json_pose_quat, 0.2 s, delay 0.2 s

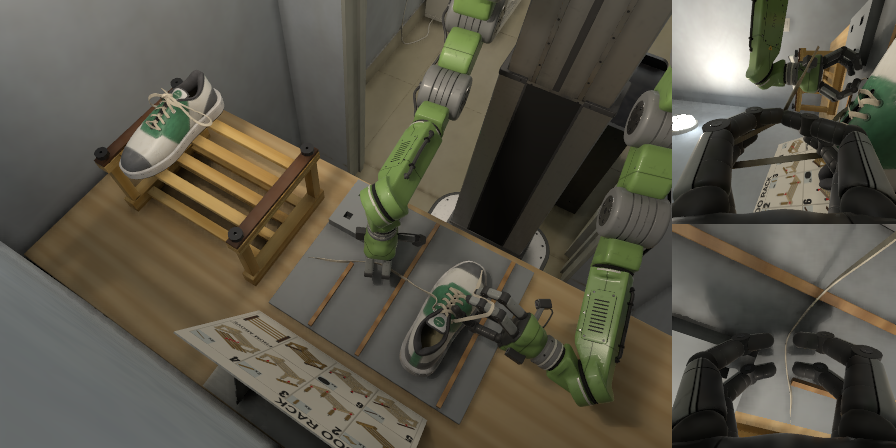R 459 -159 24, 0 0 -100, 91 41 0, 18, tips 19 -17 131, 18 17 131, -18 16 131, -18 -17 130. L 499 53 168, -2 -98 20, 0 -20 -98, 0, tips 17 3 130, 18 -7 132, -18 -40 147, -18 32 146. Base. Camera 880 50 1024, -39 -30 -87, -55 84 -4
{"right": {"position": [0.459, -0.159, 0.024], "rotation": [0.001, 0.543, 0.840, -0.002], "gripper": 0.018, "thumb": [0.019, -0.017, 0.131], "index": [0.018, 0.017, 0.131], "middle": [-0.018, 0.016, 0.131], "ring": [-0.018, -0.017, 0.130]}, "left": {"position": [0.499, 0.053, 0.168], "rotation": [0.009, -0.008, -0.631, 0.776], "gripper": 0.000, "thumb": [0.017, 0.003, 0.130], "index": [0.018, -0.007, 0.132], "middle": [-0.018, -0.040, 0.147], "ring": [-0.018, 0.032, 0.146]}, "base": [0.000, 0.000, 0.000]}

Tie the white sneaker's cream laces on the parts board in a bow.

{"right": {"position": [0.460, -0.157, 0.012], "rotation": [0.001, 0.544, 0.839, -0.002], "middle": [-0.018, 0.017, 0.131], "ring": [-0.018, -0.017, 0.131]}, "left": {"position": [0.499, 0.054, 0.168], "thumb": [0.018, -0.013, 0.116], "index": [0.018, 0.022, 0.108], "middle": [-0.018, -0.042, 0.146], "ring": [-0.018, 0.032, 0.147]}}
